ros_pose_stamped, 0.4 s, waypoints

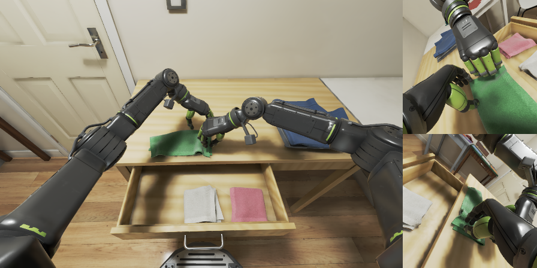R 486 -28 846, 7 14 -99, 2 99 14, 5, tips 15 37 125, 21 57 125, 4 57 125, -12 57 121, -28 59 109. L 571 6 854, -8 -3 -100, 2 100 -3, 48, tips 15 -15 124, 21 -79 125, 4 -78 125, -12 -79 122, -27 -81 110. Base. Head 0 49. Camera 102 -1 1347, 66 0 -75, 0 -100 0
right_pose: {position: {x: 0.4858, y: -0.0282, z: 0.8463}, orientation: {x: 0.014, y: 0.997, z: 0.071, w: 0.033}}
right_gripper: {position: 0.0051}
right_thumb: {thumb_x: 0.0148, thumb_y: 0.0367, thumb_z: 0.1245}
right_index: {index_x: 0.0207, index_y: 0.0567, index_z: 0.1252}
right_middle: {middle_x: 0.0039, middle_y: 0.0570, middle_z: 0.1249}
right_ring: {ring_x: -0.0124, ring_y: 0.0573, ring_z: 0.1215}
right_little: {little_x: -0.0276, little_y: 0.0595, little_z: 0.1091}
left_pose: {position: {x: 0.5709, y: 0.0065, z: 0.8544}, orientation: {x: -0.009, y: -0.999, z: 0.015, w: 0.039}}
left_gripper: {position: 0.0482}
left_thumb: {thumb_x: 0.0149, thumb_y: -0.0152, thumb_z: 0.1243}
left_index: {index_x: 0.0210, index_y: -0.0785, index_z: 0.1253}
left_middle: {middle_x: 0.0040, middle_y: -0.0784, middle_z: 0.1251}
left_ring: {ring_x: -0.0123, ring_y: -0.0785, ring_z: 0.1216}
left_little: {little_x: -0.0273, little_y: -0.0810, little_z: 0.1095}
base: {forward: 0.0000, left: 0.0000, turn_left: 0.000}
head: {pan: 0.001, tilt: 0.852}

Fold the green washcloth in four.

right_pose: {position: {x: 0.4869, y: -0.0178, z: 0.8368}, orientation: {x: 0.014, y: 0.996, z: 0.077, w: 0.036}}
right_gripper: {position: 0.0048}
right_thumb: {thumb_x: 0.0145, thumb_y: 0.0371, thumb_z: 0.1241}
right_index: {index_x: 0.0207, index_y: 0.0569, index_z: 0.1253}
right_middle: {middle_x: 0.0042, middle_y: 0.0571, middle_z: 0.1250}
right_ring: {ring_x: -0.0124, ring_y: 0.0575, ring_z: 0.1214}
right_little: {little_x: -0.0277, little_y: 0.0594, little_z: 0.1091}
left_pose: {position: {x: 0.5709, y: -0.0057, z: 0.8462}, orientation: {x: -0.012, y: -0.999, z: 0.015, w: 0.035}}
left_gripper: {position: 0.0483}
left_thumb: {thumb_x: 0.0149, thumb_y: -0.0153, thumb_z: 0.1243}
left_index: {index_x: 0.0211, index_y: -0.0787, index_z: 0.1254}
left_middle: {middle_x: 0.0040, middle_y: -0.0788, middle_z: 0.1253}
left_ring: {ring_x: -0.0128, ring_y: -0.0784, ring_z: 0.1219}
left_little: {little_x: -0.0276, little_y: -0.0810, little_z: 0.1097}
base: {forward: 0.0000, left: -0.0001, turn_left: 0.000}
head: {pan: 0.000, tilt: 0.852}
